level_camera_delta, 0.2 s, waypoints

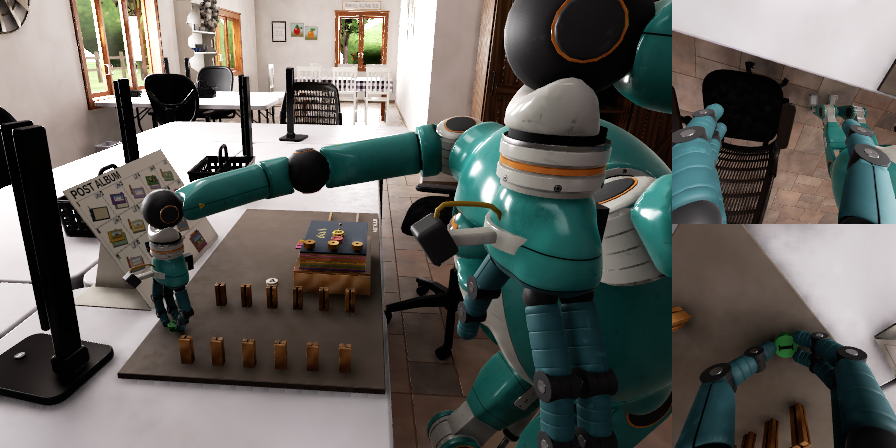R -311 505 782, -2 100 1, -73 -2 68, 17, tips 0 -17 145, 12 18 146, -12 17 146. L 130 222 271, 0 100 0, -15 0 99, 126, tips 0 75 145, 12 -74 147, -12 -74 147. Base. Camera 1275, 0 35 94, 100 -1 0

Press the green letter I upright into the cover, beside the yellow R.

R500500500500500500485t500531482i500473488m500475489 B500500500
